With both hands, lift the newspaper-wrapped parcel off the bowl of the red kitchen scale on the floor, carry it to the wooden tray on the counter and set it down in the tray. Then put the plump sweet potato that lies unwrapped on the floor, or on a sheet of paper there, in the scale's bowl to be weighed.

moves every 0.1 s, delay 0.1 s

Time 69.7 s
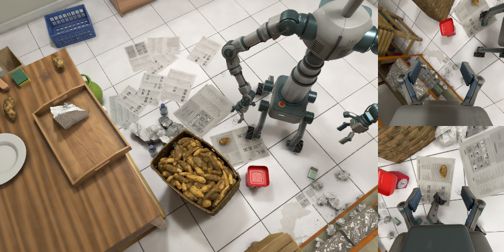C566 R578915458473594479458508590088e560806514 L699826387455587480527534590087e799769421

R501504501e503508505 L500504501e499507499
R501509502e506516511 L500509501e499516499
R500514503e506521512 L500514501e499523500
R500517501500500500500e507524510 L501518501e499527499
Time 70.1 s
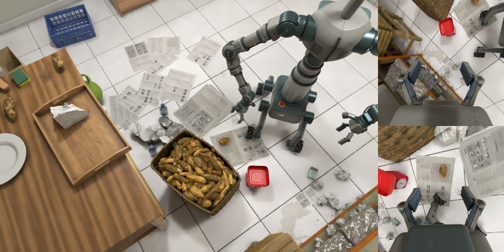C566 R579919458473594479458508590088e561810516 L699829387455587481526534590087e799772421

R500522501e508528509 L501523501501500500500e499529499
R501525502500500500500e509530508 L500526501e499531499
R501524502e508528507 L500524501e499530498
R500521501e506526506 L501522501e499528498
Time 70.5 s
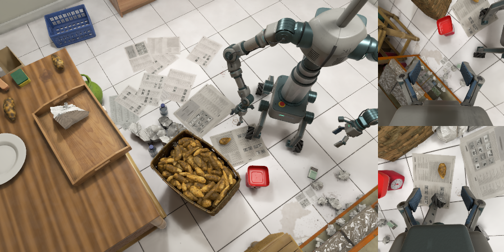C566 R579929459474594480458507590088e564821520 L699840387455587482527533591087e799784421

R500520501500500500500e505525505 L501521501e499527498
R500520501e505525504 L500521501e499526497
R500520500e505524504 L500520501500500500500e499526497
R501519501e504524503 L500519501e499526497
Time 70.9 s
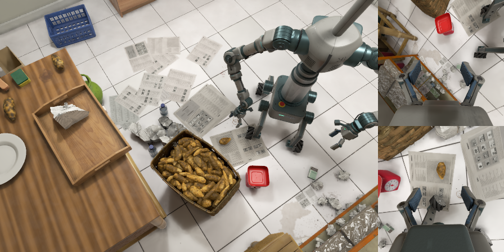C566 R579939459474595480458507590088e567832523 L699850387455587481527533591087e800796420

R501519501e504524504 L500520501e499526497
R500520501e505524504 L500520501e499526497
R500521501e506525503 L500521501e499526497
R500520500e506524503 L500520500500500500500e499526497
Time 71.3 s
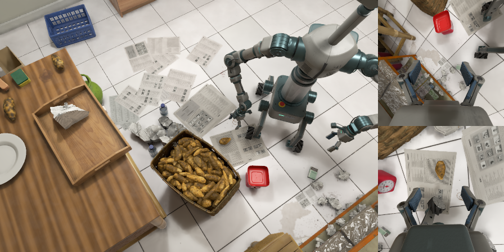C566 R579949460474595480458507590088e568842525 L699860388455588482527533591087e800807419

R500520500e507524503 L500520501e499526497
R500517500e506522503 L500517501e500524497
R500518500e507523503 L501518501e500523497
R499519500e508524503 L501519500e500525497
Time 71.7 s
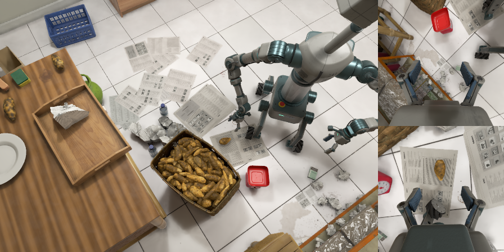C566 R579957460474595480458507590088e571852527 L699868387455588482527533591087e800817419

R500519499e508524504 L500519500e499526497
R500518499e510524504 L500519500e499526497
R499519499e513525505 L500518500499500500500e499529499
R499517498499500501500e513524506 L500517500e498534502
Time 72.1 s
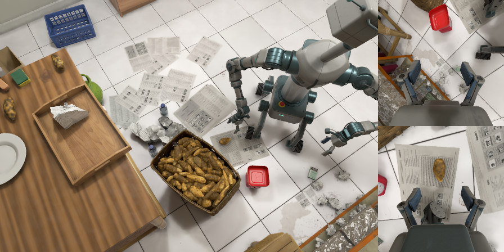C566 R579966459474595480458507590088e574862529 L699877387455588482527533591087e800828418

R499512498e512522506 L500517502501500500500e498531500
R499506497e513516506 L500513503502500500500e498519499
R498501497499500501500e514510505 Le499509499
Re510504502
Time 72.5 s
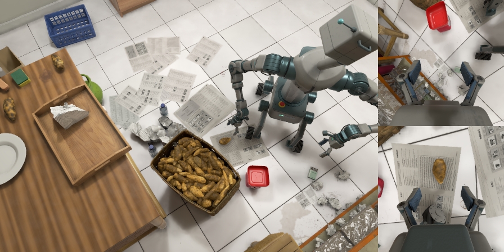C566 R578971458473594480458508590088e579871532 L699884387456588483527531591087e800839418

hold
hold
hold
R499508498500500500503
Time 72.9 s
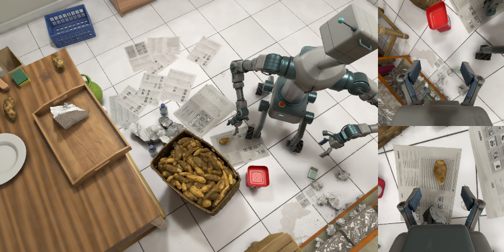C566 R578971458473594479457508590088e582872533 L699884388456588483527531591087e800839418

R496518495
R493529493500499500500
R491536490
R490541489
